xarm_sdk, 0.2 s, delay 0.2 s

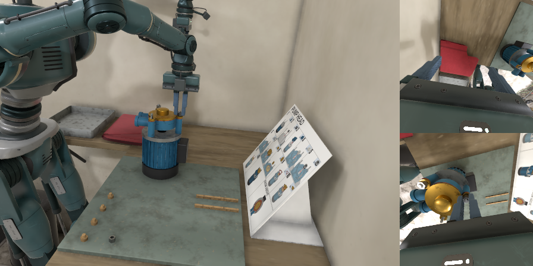R 484 38 241, 0 0 -100, 100 1 0, 13. L 440 373 396, 0 0 -100, 0 -100 0, 110. Base. Camera 602 -899 553, -5 93 -38, 99 8 8
right.set_servo_cartesian([484.3, 37.7, 240.9, -179.8, 0.1, 90.3])
right.set_gripper_position(101)
left.set_servo_cartesian([440.1, 373.0, 396.2, -180.0, 0.0, 0.0])
left.set_gripper_position(850)
base.move(0.0, 0.0, 0.0)

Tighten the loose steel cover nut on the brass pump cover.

right.set_servo_cartesian([485.2, 37.2, 242.0, -179.8, 0.1, 90.3])
right.set_gripper_position(217)
left.set_servo_cartesian([440.1, 372.9, 396.2, -180.0, 0.0, 0.0])
base.move(0.2, 0.0, 0.0)
